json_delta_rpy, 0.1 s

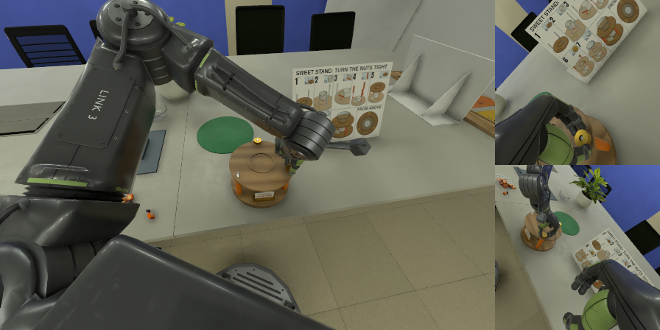R 422 -319 345, -2 -2 -100, 51 86 -2, 36, tips 15 21 125, 23 72 125, 6 73 125, -10 40 66, -22 39 60. L 425 12 134, -2 1 -100, -98 -21 2, 20, tips 17 -26 125, 23 -61 125, 6 -60 125, -11 -43 56, -22 -42 51. Base. Head 20 50. Camera 93 24 511, 60 22 -77, 34 -94 0

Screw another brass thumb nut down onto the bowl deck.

{"left": {"position": {"x": 0.7, "y": -0.3, "z": 0.1}, "rotation": {"roll": -0.3, "pitch": -0.2, "yaw": -10.7}, "grip": 0.04}}
